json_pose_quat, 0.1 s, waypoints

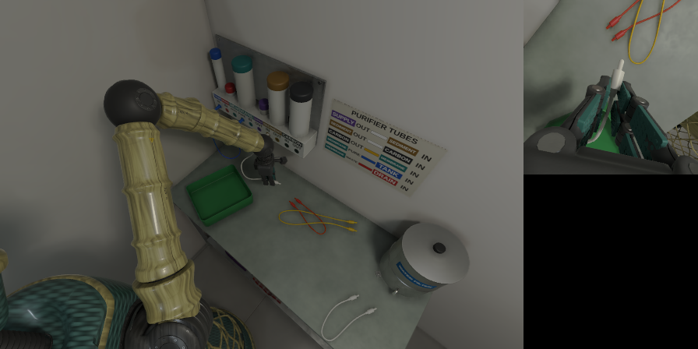R 649 -454 213, -2 -6 -100, -97 24 0, 13. Base. Camera 18 -454 1174, 57 3 -82, -5 -100 -7
{"arm": {"position": [0.649, -0.454, 0.213], "rotation": [0.026, 0.614, -0.789, 0.020], "gripper": 0.013}, "base": [0.000, 0.000, 0.000]}

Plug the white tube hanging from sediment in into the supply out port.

{"arm": {"position": [0.657, -0.441, 0.281], "rotation": [0.054, 0.721, -0.688, 0.058], "gripper": 0.000}}
